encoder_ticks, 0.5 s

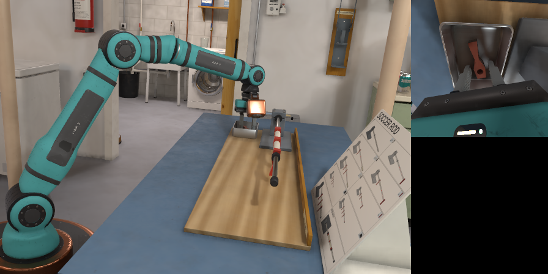R joints -44 26 78 -3 77 115, 678 573 838, 2 -5 -100, 94 33 0, 38. Camera 880 -1003 1264, -22 93 -29, 97 25 6
1552,2341,2939,2016,2922,3354,38

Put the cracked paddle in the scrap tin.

1528,2333,2858,1946,3030,3325,80
